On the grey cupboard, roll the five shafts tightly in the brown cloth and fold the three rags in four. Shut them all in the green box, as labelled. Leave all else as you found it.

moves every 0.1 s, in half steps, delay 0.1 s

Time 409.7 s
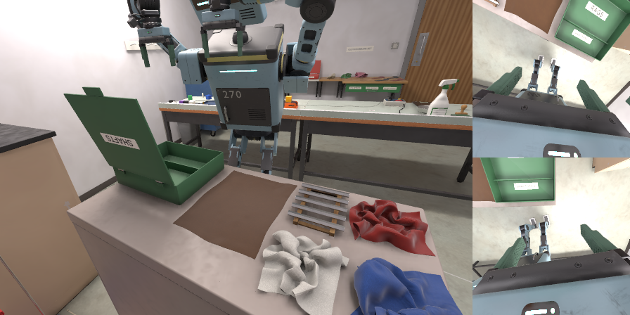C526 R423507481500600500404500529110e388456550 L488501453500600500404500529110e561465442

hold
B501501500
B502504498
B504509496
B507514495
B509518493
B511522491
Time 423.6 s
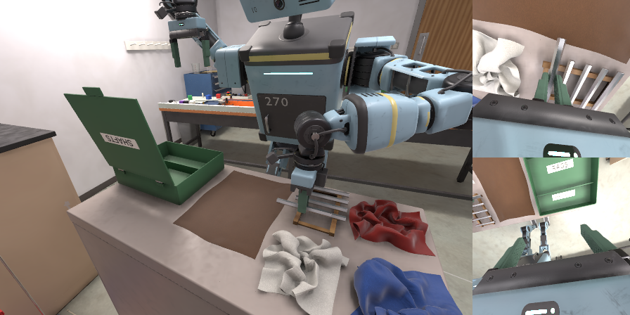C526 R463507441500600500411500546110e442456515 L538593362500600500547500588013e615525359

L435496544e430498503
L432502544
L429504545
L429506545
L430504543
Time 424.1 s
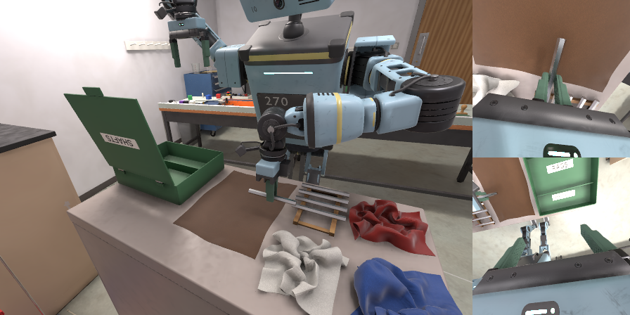C526 R462507441500600500411500546110e442456515 L519593374500600500547500588013e595526360

L434504541
L448510533e443504519
L461516525
L469516519
L472516518
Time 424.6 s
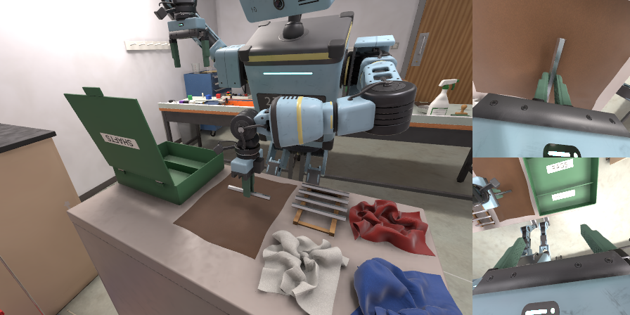C526 R462507441500600500411500546110e441456515 L503596384500600500547500588013e577529366

L481518512
L492518505
L497516501
L497514501
L499508502
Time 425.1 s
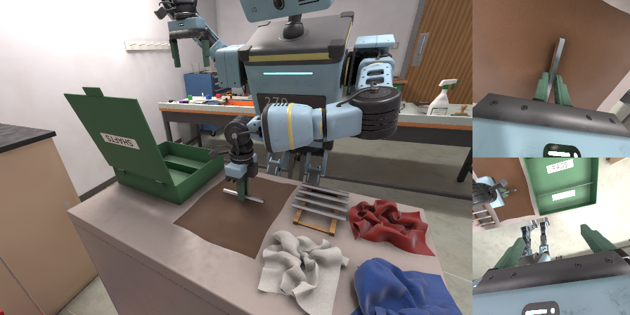C526 R462507441500600500411500546110e441456515 L500601386500600500547500588013e574532368

hold
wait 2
L500500500
L500502500
L500504500
L500506500
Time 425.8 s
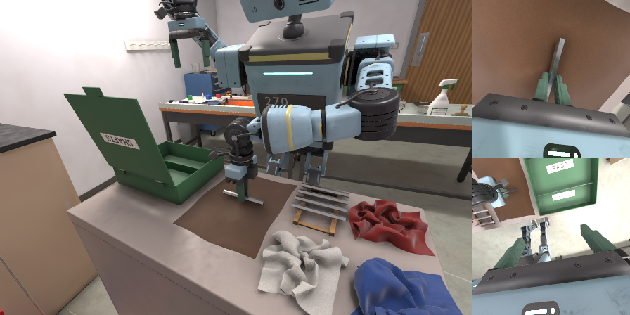C526 R462507441500600500411500546110e441456515 L500602386500600500547500588013e574533368

L500506500
L500504500
L500504500
L500504500
L500500500
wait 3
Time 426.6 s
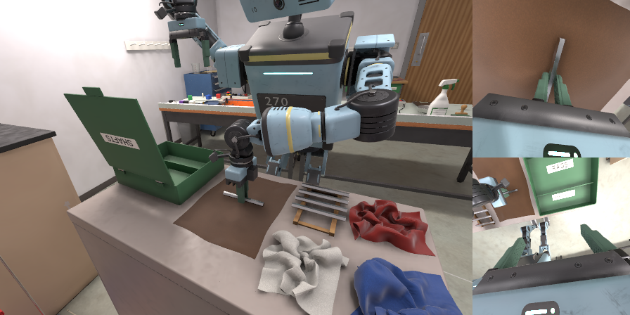C526 R462507441500600500411500546110e441456515 L500603386500600500547500588013e574533368

hold
hold
L501500498
hold
L500500500500500500510
L500500500500500500506
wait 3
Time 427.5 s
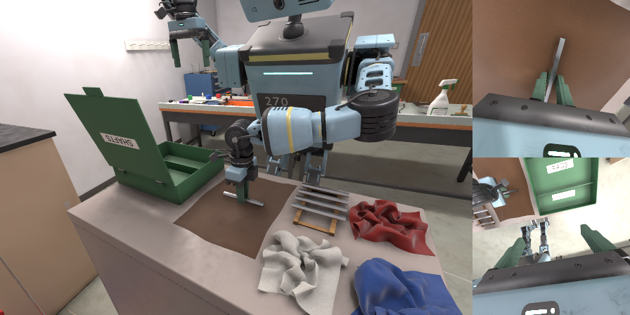C526 R462507441500600500411500546110e441456515 L500603386500600500547500588019e574533368

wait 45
L500498500
L501482498
L504464498
L504456498
L509460496500500500507
L535468486
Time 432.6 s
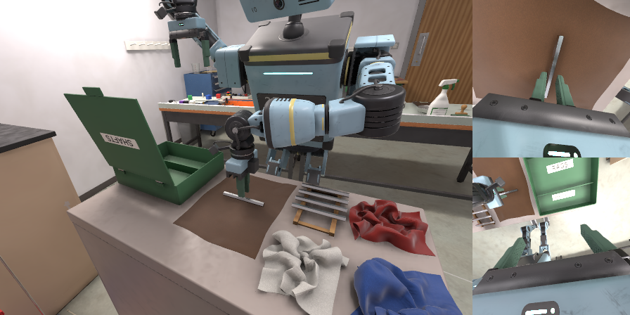C526 R462507441500600500411500546110e441456515 L501594385500600500547500588025e576529367

L563480476
L576488470e574486473
L579496469e576486477
L578500471
L578502471
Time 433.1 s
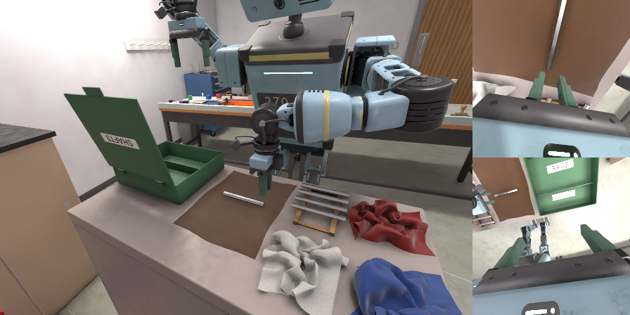C526 R462507441500600500411500546110e441456515 L521591377499600500547500588026e595526360

L576500470
L576500470
L578500471
L575502471
L557506477e554492504
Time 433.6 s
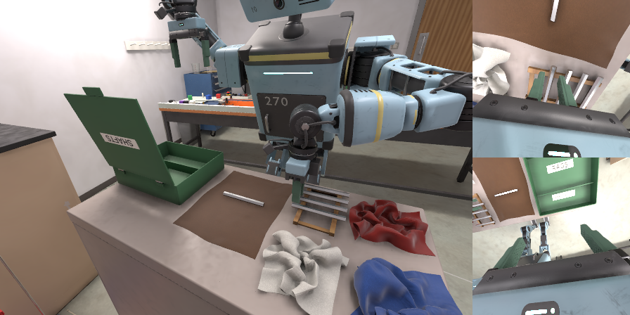C526 R462507441500600500411500546110e441456515 L540591370499600500547500588026e614526359

L538510481
L530512483
L527514484
L518516490
L508518495
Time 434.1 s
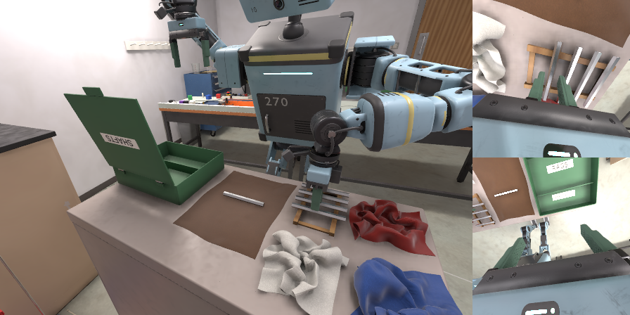C526 R462507441500600500411500546110e441456515 L550594365500600500547500588026e625525360

L504518498
L501516498
L501516498
L501516498
L500510500
